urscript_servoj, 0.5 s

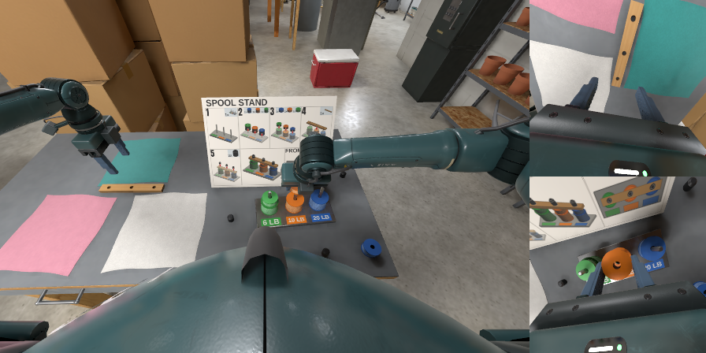R joints 80 33 -101 112 -125 75 86, 451 -95 927, 35 1 -94, 0 -100 -1, 45. L joints 85 57 -97 69 92 -79 -78, 525 435 955, -1 -1 -100, 100 1 -1, 67. Torso joints 465. Base. Head 0 50. Camera 106 0 1388, 64 0 -77, 0 -100 0
servoj([1.3927, 0.5819, -1.7621, 1.9599, -2.1883, 1.3168, 1.4993]) # right
rq_move(150) # right
servoj([1.4830, 0.9925, -1.6907, 1.2005, 1.6047, -1.3805, -1.3530]) # left
rq_move(99) # left
set_torso([0.465])
set_base([0.000, 0.000, 0.0000])
set_head([0.0001, 0.8790])

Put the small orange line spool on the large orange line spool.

servoj([1.3779, 0.5779, -1.7691, 1.9475, -2.2048, 1.3060, 1.5006]) # right
rq_move(161) # right
set_head([-0.0005, 0.8762])
